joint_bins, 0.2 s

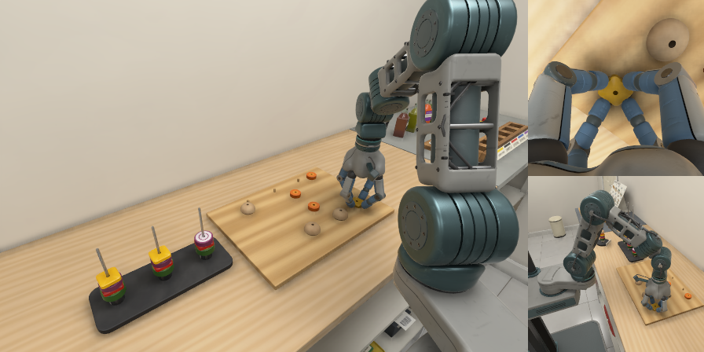R joints 26 10 19 117 0 45 -37, 486 -278 30, 0 0 -100, 100 1 0, 30, tips 0 -26 156, 25 0 156, 0 24 156, -24 0 156. Torso joints 581. Base. Camera 115 343 516, 67 -53 -52, -62 -78 -1

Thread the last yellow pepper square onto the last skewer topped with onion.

128 128 124 127 128 133 128 25 128 128 128 128 128 128 128 128 128 128 128 128 128 128 128 128
